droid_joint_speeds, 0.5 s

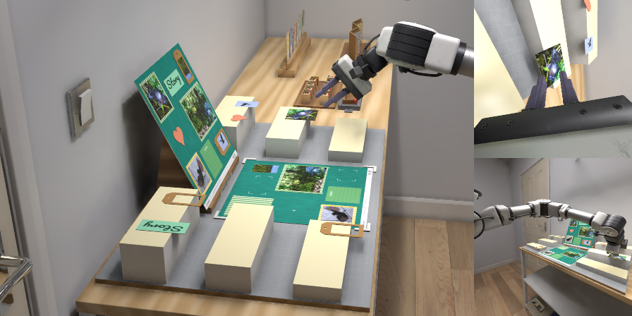R joints 6 105 106 97 127 78 -12, 732 -447 116, 75 -13 -65, 64 -12 76, 24. Torso joints 613. Base. Camera 870 1349 746, 5 -91 -41, -100 -4 -3

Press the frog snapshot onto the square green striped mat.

[0.07, -0.10, 0.20, 0.00, 0.37, 0.00, -0.24, 0.78, 0.000, 0.000, 0.000, 0.000]
